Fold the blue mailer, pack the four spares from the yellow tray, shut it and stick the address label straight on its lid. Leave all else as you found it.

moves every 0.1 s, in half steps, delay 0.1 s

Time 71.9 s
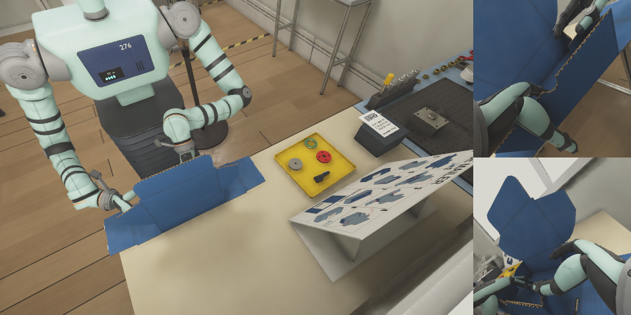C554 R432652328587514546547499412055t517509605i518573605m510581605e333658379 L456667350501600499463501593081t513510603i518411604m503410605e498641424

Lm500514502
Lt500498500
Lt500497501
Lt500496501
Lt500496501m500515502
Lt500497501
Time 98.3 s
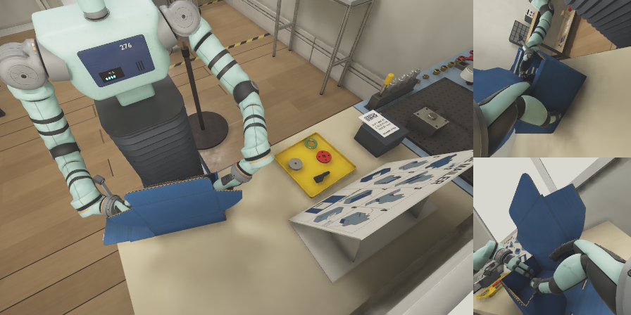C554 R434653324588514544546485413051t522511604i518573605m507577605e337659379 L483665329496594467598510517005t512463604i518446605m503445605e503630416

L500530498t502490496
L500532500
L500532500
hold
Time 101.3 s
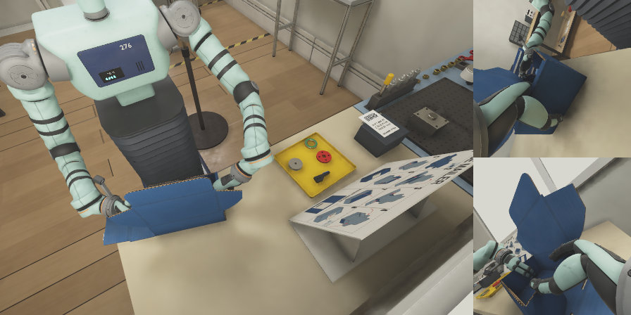C554 R434653323588514545546485413052t523510604i518573605m507577605e337659379 L483665329496595468598510517016t513469604i517440606m503441605e503630416

Lt498507500m501495500
Lt498507500i501497499m500495500
Lt498507500i501497500m499495500
Li502497499m499495500
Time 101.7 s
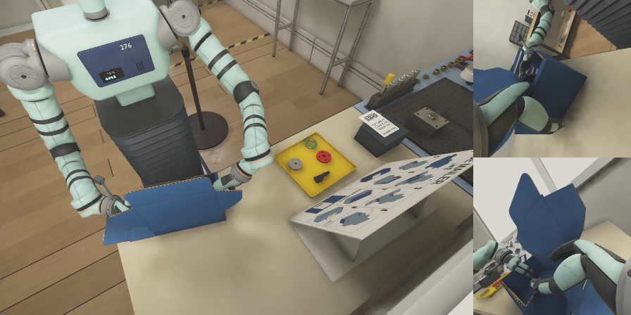C554 R434653323588514545546485413052t523510604i518573605m507577605e337659379 L483665329496595468598510517031t511478604i517434606m504434605e503630416

Li502497499m499495500
Li502497499m500495500
Li501496500
Li500494500
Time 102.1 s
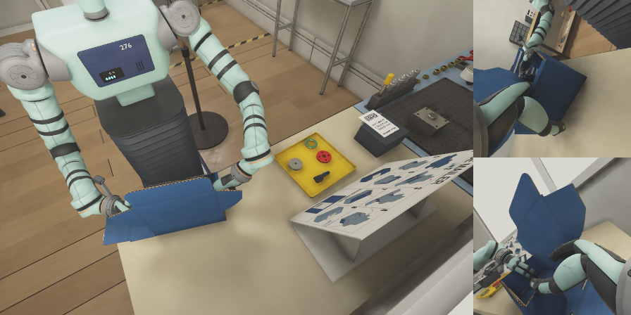C554 R434653323588514545546485413052t523510604i518573605m507577605e337659379 L483665329496595468598510517040t510481605i519429605m503428605e503630416

L498498498501498492500i499494500
L496492498505492478500i498497500
L494488498506490468500i498501500
L494488498508490465500i500504500m499502499
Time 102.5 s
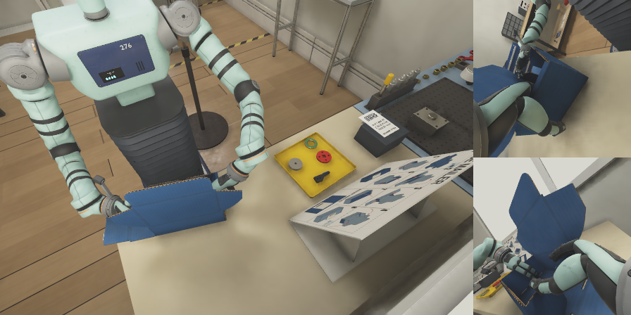C554 R434653323588514545546485413052t523510604i518573605m507577605e337659379 L483664329507595470598499521044t510482605i518423605m503426605e504629416

L494488498508488465500
L494490498504490474500i501504500m499503499
L498492498501496488500i500506500m500501500
L500496500i500507500m500499501
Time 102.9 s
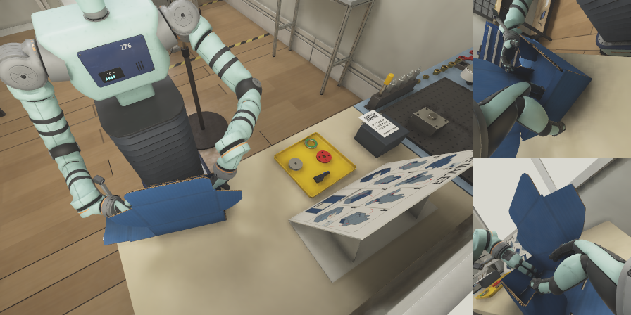C554 R434653323588514545546485413052t523510604i518573605m507577605e337659379 L482662328530592475593477528041t510482605i518427605m502428604e506626413

Li499507500
R500498500500500500500
Li499502501
Li500499501
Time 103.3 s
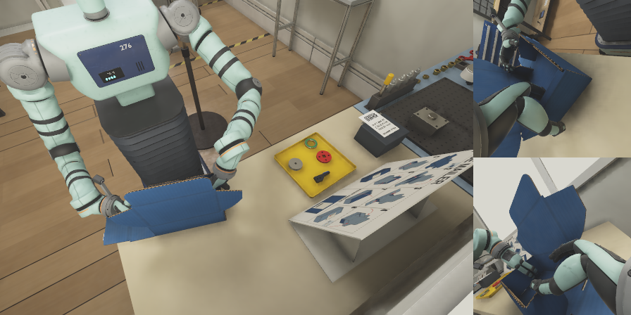C554 R434652323588515544546485413052t520509604i518573605m505575605e337659379 L482662328530592475593477527040t510482605i518431605m502427605e506625413

Li500496500
Li500494499
Li501493498
hold
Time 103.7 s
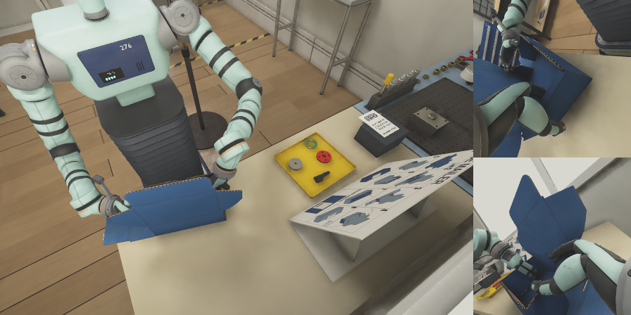C554 R434652323588514544546485413052t520509604i518573605m505575605e337659379 L482662328530592475593477527042t510482605i518426606m502427605e506625413

Li501499499m501500500
Li500503501
R500508502 L500498502502498494500i500504501m501501499
R500510502 L500496502503496488500
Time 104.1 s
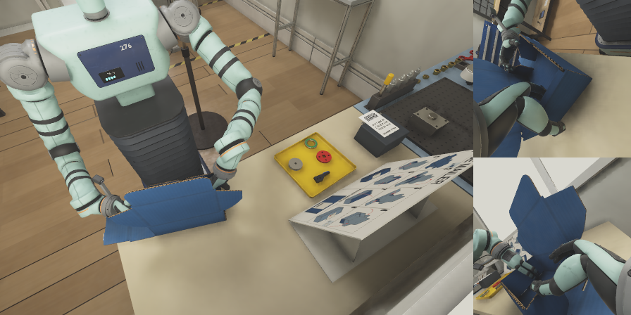C554 R434652323588514544546485413052t520509604i518573605m505575605e337659379 L482662328531592475593476528043t510482605i519425605m503427605e506625413

R500512502 L500496502503496490500i499505501m501502499
Li499507501m500501500
Li499509501m499500501
Li499509500
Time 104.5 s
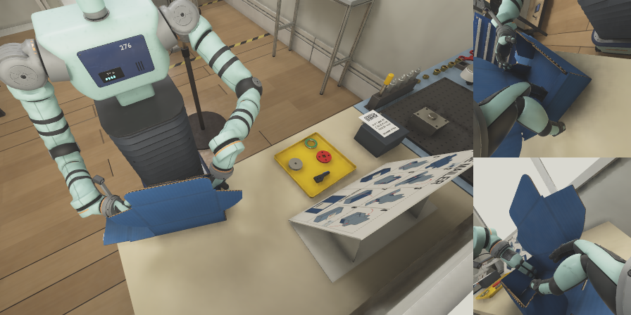C554 R434653323588514544546485413052t522509604i518573605m506575605e337659379 L483661329536590478591471529041t510482605i518428606m504428604e506624412

Li499506499
Lt501491500i500499499m501511501
Lt503479497i500496499m500508503
Lt503479497i501509500m501516496
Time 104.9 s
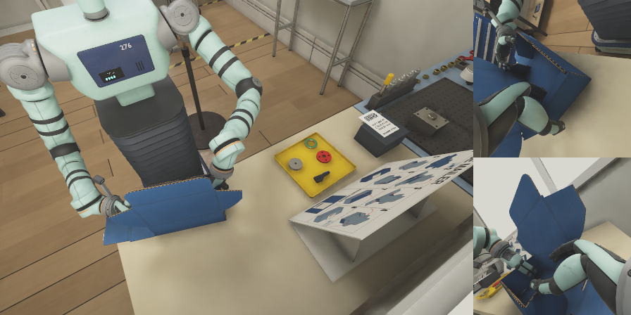C554 R434653323588514544546485413052t522509604i518573605m506575605e337659379 L483662329536591478591471529033t510478605i517431605m503432606e506624412

Lt503483496i501511500m500516495
L500498500t502488497m500514496
Lt504483493i500504500
Lt504481492
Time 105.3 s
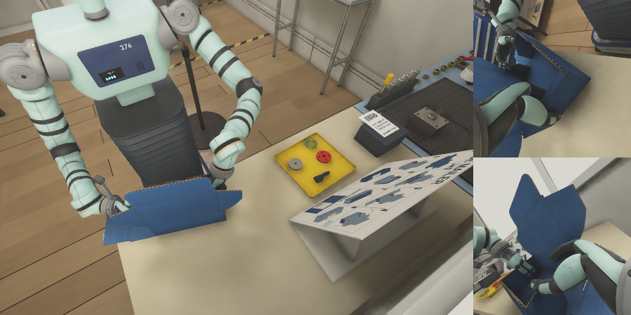C554 R435653323588514544546485413052t522509604i518573605m506575605e337659379 L483662329536591478591471529008t512463603i518441605m503444604e506624412

Lt504480491
Lt504480490
Lt504480490
Li500503500
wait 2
L498500500497504514500
L500500500494510528500t501494496
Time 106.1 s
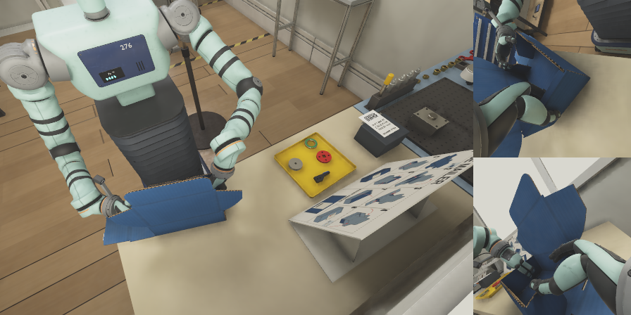C554 R435653323588514544546485413052t522509604i518573605m506575605e337659379 L483661329536590478591471529006t513461603i518442606m503443605e506624412

L500500502494512532500t502491494
L500502502494510532500t503490493
L502502500492510535500t504486490i500503499
L502500500492510533500t505482488i500505499
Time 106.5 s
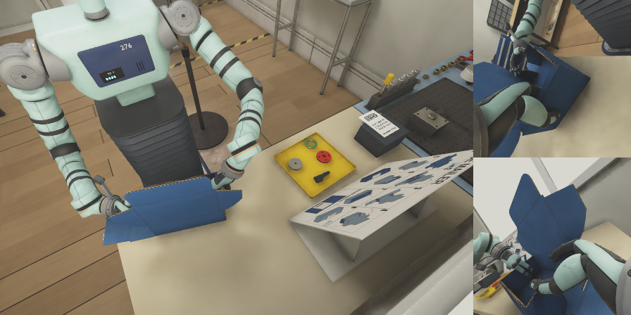C554 R435653323588514544546485413052t522509604i518573605m506575605e337659379 L483662329513595472597493522006t513462602i518443606m503444605e506627415

L500500500495506520500t506479487i500505499
L496498500
hold
hold
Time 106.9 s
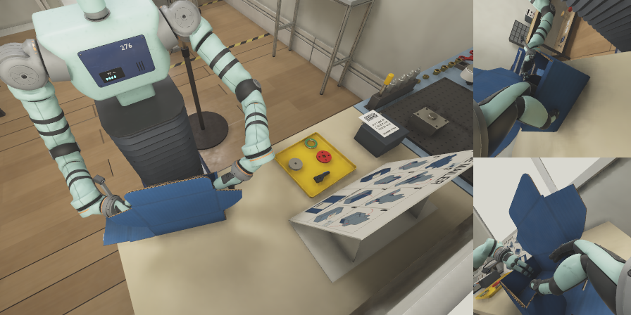C554 R435653323588514544546485413052t522509604i518573605m506575605e337659379 L484662329497595468598510518004t514459600i519443606m503443605e505628416

L496506500t499510504i499503499m501500500
L498516500t499506503i499506498m501501499
L500524500t500502502i499508498m500503500
L502522500t500496499i499509498m500503499
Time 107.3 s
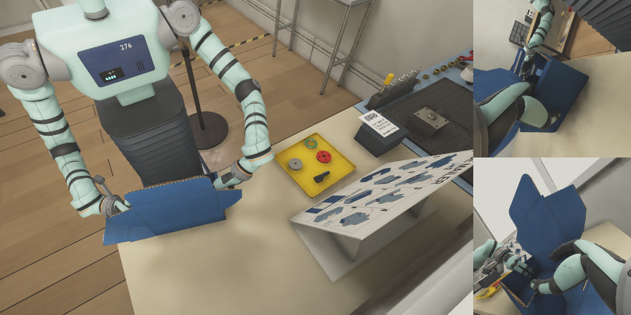C554 R434653323588514544546485413052t522509604i518573605m506575605e337659379 L483664329496595468598510518008t513464602i518444605m504443605e505629416

L504520500
L504524500
L504528502m500502500
L506532500
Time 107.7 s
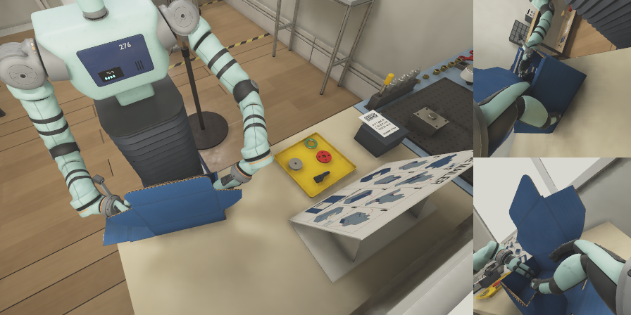C554 R434653324588514544546485413051t522510604i518573605m506575605e338659379 L483665329496595468598510518005t513464603i517447605m503445604e504630416

L506532500
hold
L506532500
hold
hold
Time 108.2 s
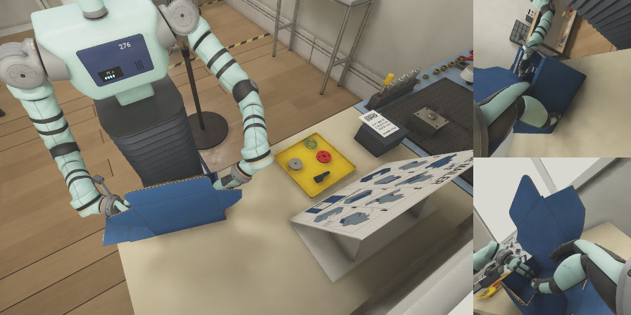C554 R434653324589514544546485413050t522511604i518573605m506575605e338659379 L483666329495595469598511518005t512464603i517447605m503446605e504629415

L506534500
L508536500
hold
hold
hold
L508538500
L508540500
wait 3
Lt502488495i500511496m500504498
L508538500t504480489i500517493m500507497
Lt504479489i500518493
Lt504479489
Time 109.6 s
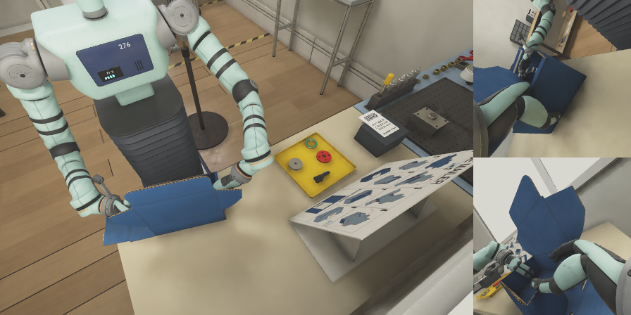C554 R434653324589514544546485413050t521511604i518573605m506575605e338659379 L483666329495595469598511518004t512463602i517447605m503447604e504629415

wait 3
L508528500
L506516500
L504506500
L504498500
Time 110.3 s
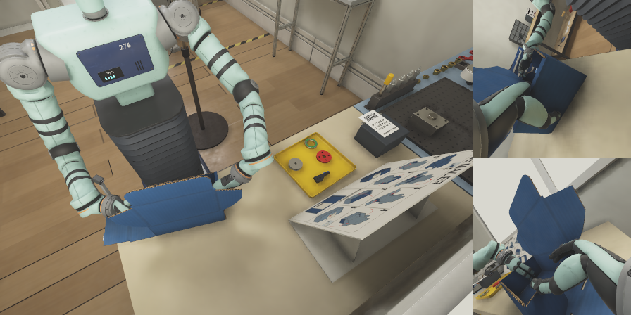C554 R434653323588514544546485413051t522510604i518573605m506575605e338659379 L483666329496595469598510518004t513463602i518447605m503446604e504629415

L504496500
hold
hold
R500508498498500500500
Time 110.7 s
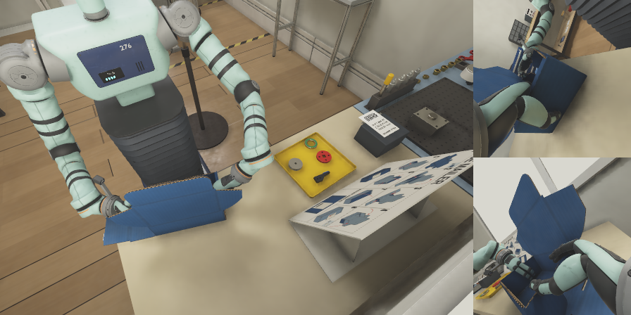C554 R434653323588514544546485413052t522509604i518573605m506575605e337659379 L483665329496595468598510518004t513463602i519447605m503446604e504629416

R502508496494500498500
R502508496 L502498502
R500506498498500500500
hold
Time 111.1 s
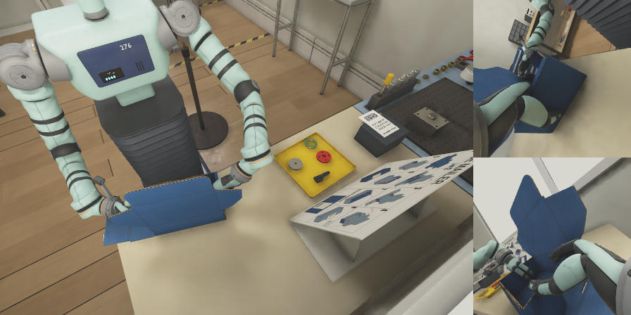C554 R435653323588515544546482413053t523507604i518573605m505574606e338659379 L483665329497595468598510518004t513463602i519447605m503446604e504629416

hold
R502506496496500498500
R502506494492500499500
R502506494
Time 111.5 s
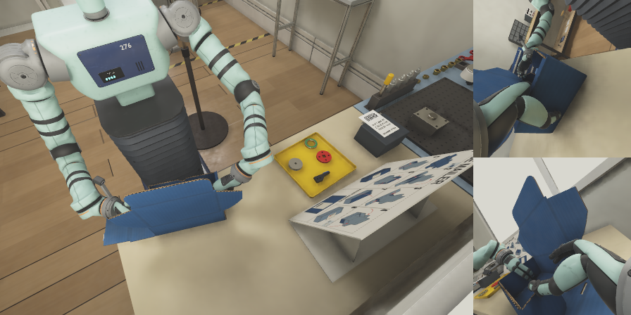C554 R435653322588516544546480414054t523506604i518573605m504574606e338659378 L483665329497595468598510518004t513463602i519447605m503446604e504629416

hold
hold
hold
L502506502t501483491i498515494
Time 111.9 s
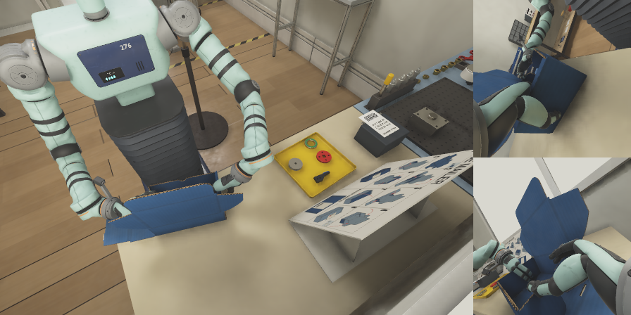C554 R435653322588516544546479414056t524505604i518573605m504574606e339659378 L483665329497595468598510518004t513463602i519447605m503446604e504629416

L502514502t501486493i499513495m501505498
L502518502t501488495i499512496m501504499
L504524502t501490496i500511497m500503499
L504530502t502490496i499510497
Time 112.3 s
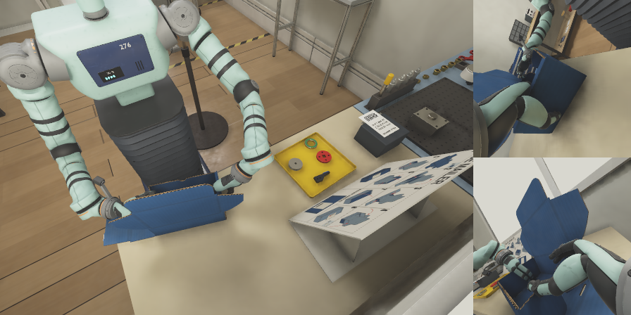C554 R435653322588516544546479414055t524506604i518573605m504574605e339659378 L483666329496595468598510518004t512464602i518447605m504446605e504629416

L504532500t502491496i499509497
L504532500m500502499
Lt502492497
Li500508497
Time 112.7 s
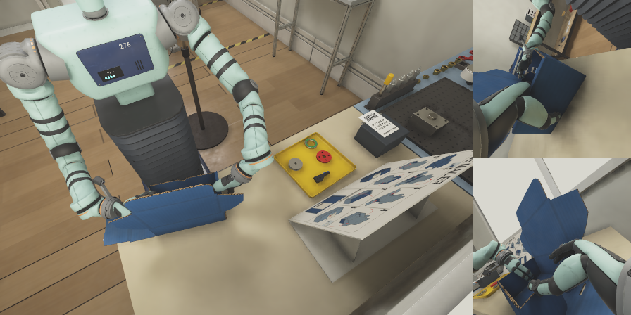C554 R434653322589516544546479414054t524507604i518573605m504574605e339659378 L483666329496595469598510518005t512464602i517447605m503446604e504629415

hold
hold
R504494496t490497501i500502500m499501500 L504512500t503486494i500512496m500504499
R500480496496500500500t492491501i500508500m499507500 L504496500t504481491i500516494m501506498
R474464494487494509500t492486499i500511500m500513500 L504494500t504481490
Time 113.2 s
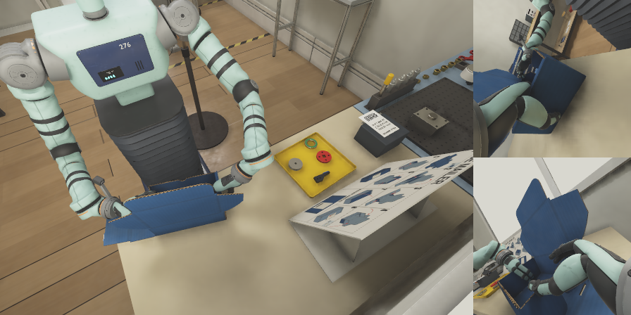C554 R434652322588516544546479414055t522506604i518574605m504574605e339659378 L483666329496595469598510518005t512464602i517447605m503446605e504629415

R443454493477486519500t494486498i500511499m500514499 L500494504i499517493m500507497
R426466497468480528500i500508498m500509499 L495494510498498498500t503481490m500507497
R420484495462476534500i500505499m500504500 L493496514498494500500
R421494491458474537500 L491498523498490500500
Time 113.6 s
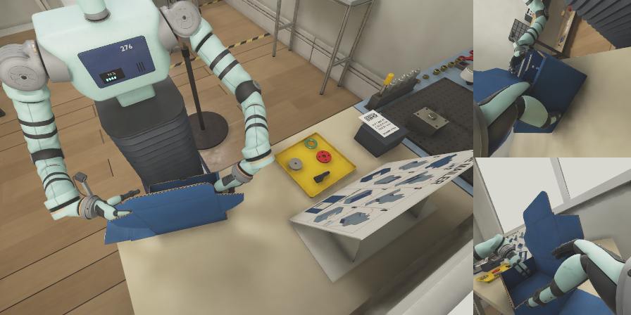C554 R424646320581536547557473422080t514491603i518586605m504589605e326653369 L484665329497595468598509519004t513463602i519447605m503446605e505630417

R425498491458472537500e445448455 L490498531498486500500
R423502493458472537500 L490498535500482500500
R424506495456474533500 L488498537500482500500
R422522497451474519500 L486500537500484502500
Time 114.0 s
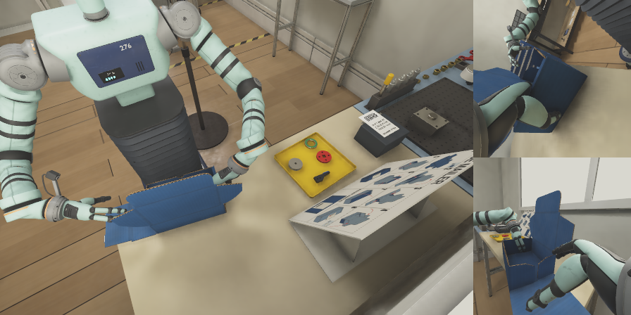C554 R406647318557570544578471445080t513489603i518589604m504590605e312642360 L482665335501595468595509529004t513463602i519447605m504446605e506633425

R420538497448472505500 L486500535500484502500
R422552499449472491500 L486498533500484500500
R426560501449472483500e504538568 L486498533500486500500
R428562502449474481500 L490498525500488500500
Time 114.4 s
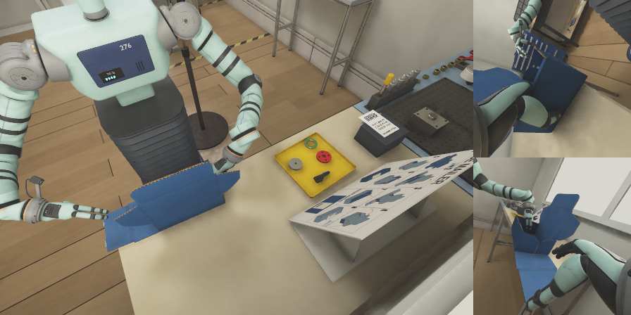C554 R389655317546586523588460474080t513489603i518589604m504590605e304640367 L479665343505595468591510541004t513463602i519447605m504446605e508636435

R434558502453476481500 L493500514500492500500
R460536500469484488500 L497510508
L498518504
R498502500 L500516502e488512499
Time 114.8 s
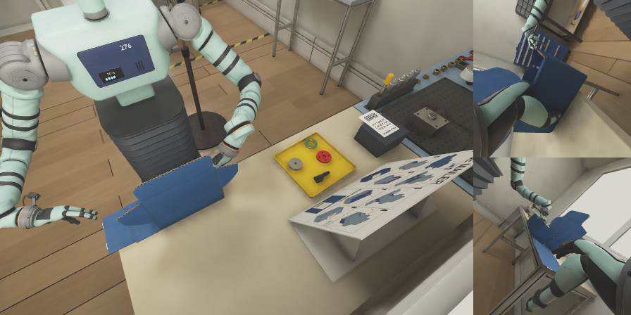C554 R376667317555584503583445505080t513489603i518589604m504590605e306646378 L477666346506595468588510547004t513463602i519447605m504446605e507638439

hold
hold
R502498500
R500500500
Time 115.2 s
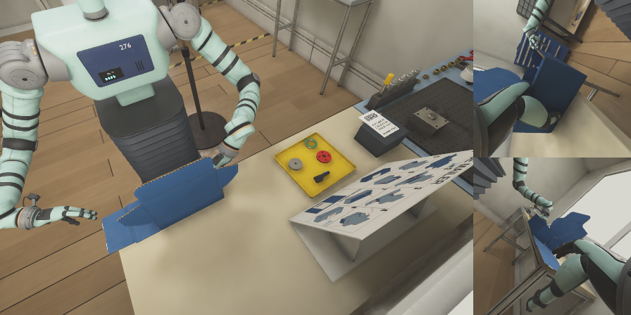C554 R376667317555584503584445505080t513489603i518589604m504590605e306646378 L477666346506595469588510547004t512463602i518448605m504447604e506638439

R492518499500502498500
R484538497500504498500
R482546497500506496500
R486546499500506496500
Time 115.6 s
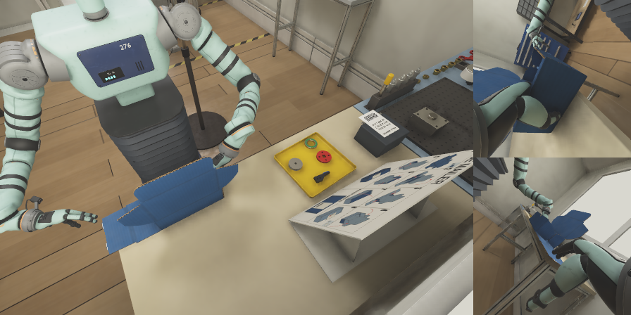C554 R373673316556583502583444503080t513489603i518589604m504590605e308647379 L477666346506595469588510547004t512463602i518448605m504447604e506638439

R502544502
R520540507500502500500
R541528517
R552510525
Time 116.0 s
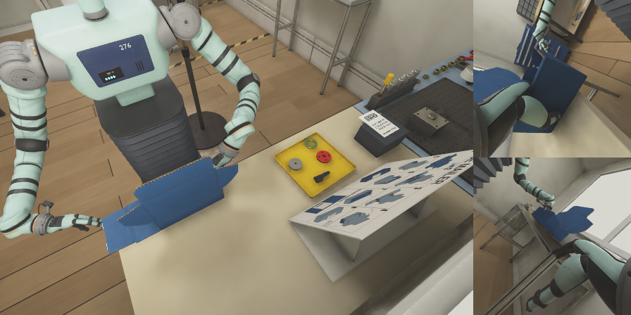C554 R375683317558582501582442501080t513489603i518589604m504590605e312651382 L477666346506595469588510547004t512463602i518448605m504447604e506638439

R535474512
R512442497
R505432492496492504500e482486475
R507432492493484508500
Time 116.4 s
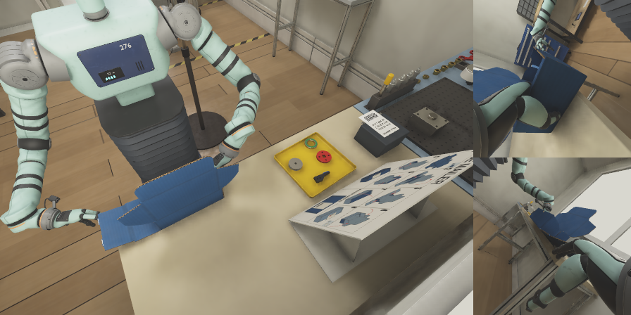C554 R381676318557582501582443502080t513489603i518589604m503589606e313651383 L477666346505595468588511547004t512463602i518448605m504447604e506638439

R514428493489480513500
R522424497485476517500m500501499
R537418490481474521500
R553418483480476525500
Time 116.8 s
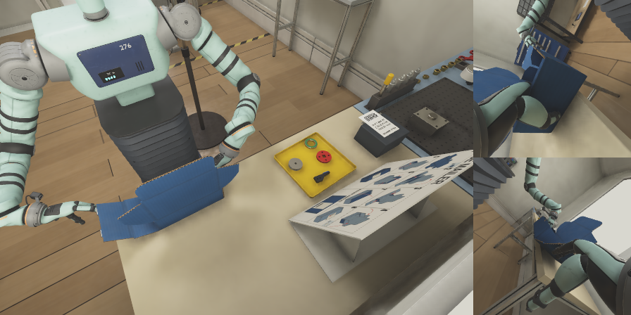C554 R385660317546589501586455521080t513489603i518589604m504589605e308645372 L477666346505595468588511547004t512463602i518448605m504447604e507638439

R563424482480478525500e528452398
R569430490478478525500e542454403
R574438501475482524500
R577446511475488522500
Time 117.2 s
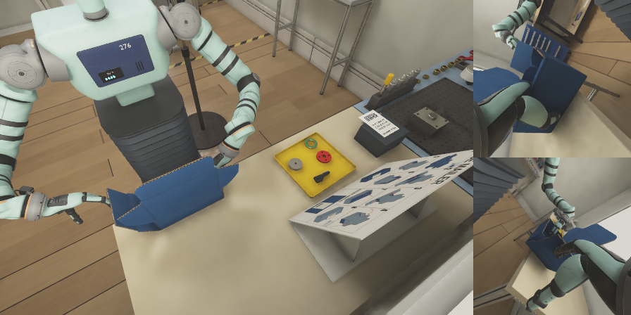C554 R399645313528596491588478542080t513489603i518589604m504589605e313634349 L477666346505595468588511547004t512463602i518448605m504447604e506638439

R572456524477494521500
R562468530479498519500
R535480520487500511500m499501500
R512492507
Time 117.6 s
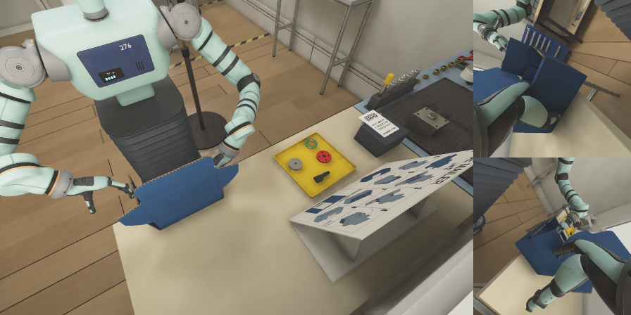C554 R412637317513596476588500548080t513489603i518589604m504589605e324625335 L477666346505595468588511547004t512463602i518448605m504447604e506638439

hold
Rm500501500
R504496502t500508501i500497501m500497500
R522494507498498498500t500514501i500492501m500491500e522510499
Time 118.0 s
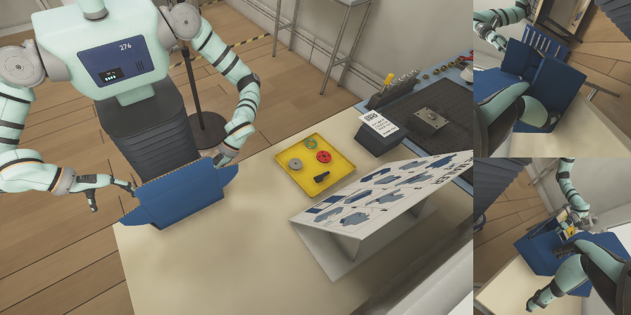C554 R413637318513596476588500548080t513489603i518589604m503589605e325624334 L477666346505595469588511547004t512463602i518448605m504447604e506638439

R541494509494498496500t500516501i500489501m500488500
R545502515t500512500i500488500m500488500
R541510521i500490500m500490500
R537518522i500496500m500495500
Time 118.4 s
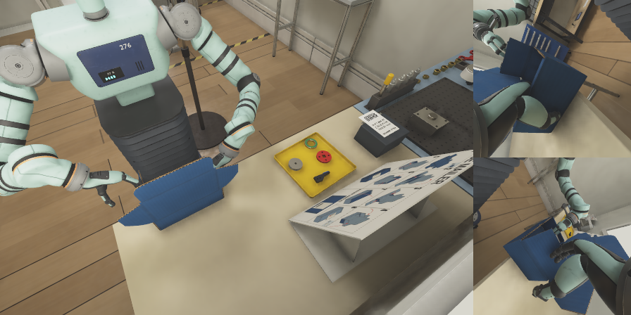C554 R421637320515595473588500548056t513506604i518576605m503575605e332626333 L477666346505595469588511547004t512463602i518448605m504447604e506638439

R535524522t500502500m501500500
R533530520t500501500i500498500m500499500
R529536516m500499500e525532520
R521542513e520534525
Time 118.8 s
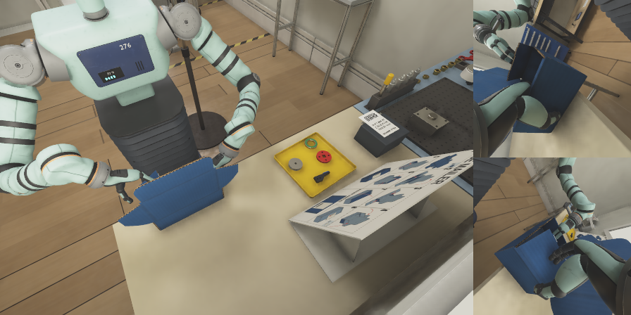C554 R428643324515595473588500548049t513508604i518570605m503572605e338630334 L477666346506595469588510547004t512463602i518448605m504447604e506638439

R515544509
R508542505
R500540500i500502500
R494536496
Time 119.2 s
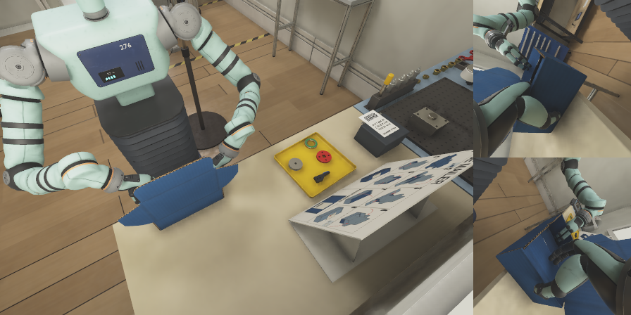C554 R431653326515595473588500548049t513508604i518570605m503571605e341637339 L477666346505595469588511547004t512463602i518448605m504447604e506638439

R492532495
R496524492496502506500
R500516492493506512500i501500500
R501512492491506517500
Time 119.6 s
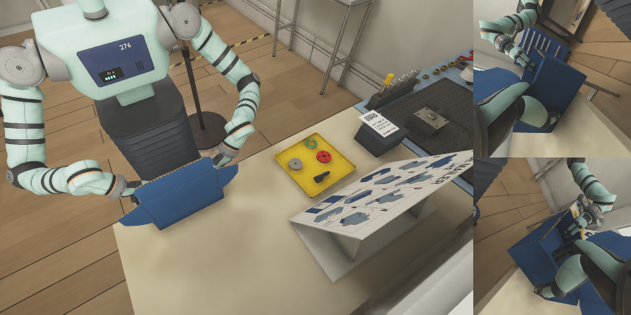C554 R430659325512595472588503547050t513509604i517572605m503571605e339639342 L477666346506595469588510547004t512463602i518448605m504447604e506638439

R501508490489506517500
R501506490489506517500i500498500
R501504490489508519500e525492488
R501504490489508519500i500497500
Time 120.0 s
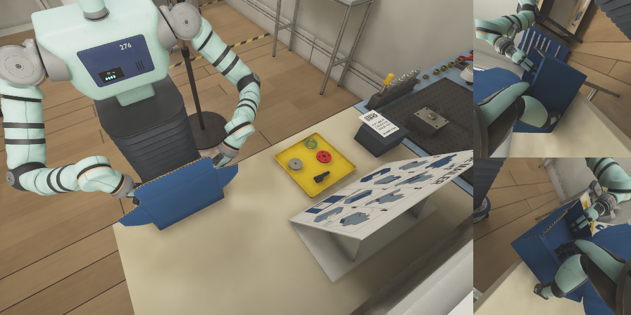C554 R430661322498593464589518542050t513509604i518572605m503571605e343637339 L477666346506595469588511547004t512463602i518448605m504447604e506638439

R501504492491506517500
R500500496495504510500i499497500
hold
R500498498
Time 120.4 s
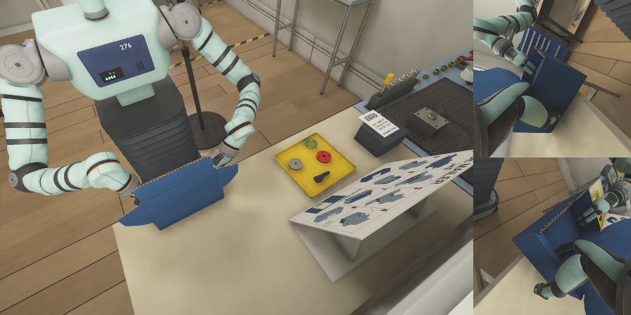C554 R430662321488591460588529537050t513509604i518571605m503571605e347635337 L477666346505595469588511547004t512463602i518448605m504447604e506638439

Ri499497500
Rt501508500i500501500m500493500
Rt501517501m500491502
Rt501520500i500497500m500498500
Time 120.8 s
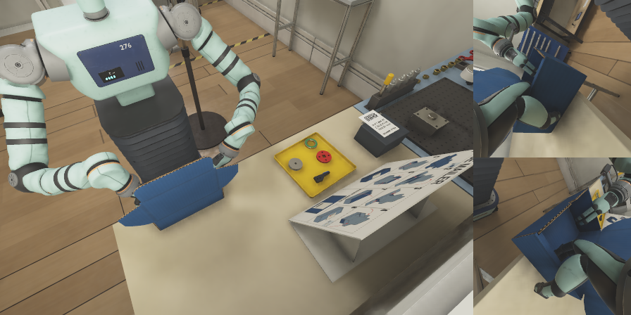C554 R430662321488591460588529538046t514512604i518572605m503569605e347635337 L477666346505595469588511547004t512463602i518448605m504447604e506638439

Rt502520499i500489501m500488500
Rt503520496i502491501m500486498
Ri502484498m500484496
Rt503524491i502483497m500484495
